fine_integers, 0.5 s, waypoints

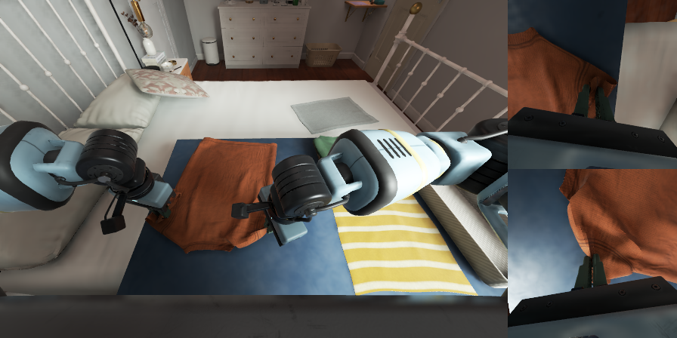R 361 -39 815, 6 13 -99, 92 39 11, 4. L 398 238 819, 0 2 -100, 23 97 1, 13. Base. Head 0 52. Camera 212 0 1232, 62 0 -78, 0 -100 0
36133,-3939,81459,-17146,-25967,-2299,422,39793,23799,81852,-3649,-31143,-233,1271,0,0,0,4,8993

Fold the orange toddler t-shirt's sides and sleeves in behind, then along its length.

36135,-4005,81257,-17148,-25955,-2225,549,39884,24145,81871,-3640,-31140,-236,686,1,-1,1,4,8993
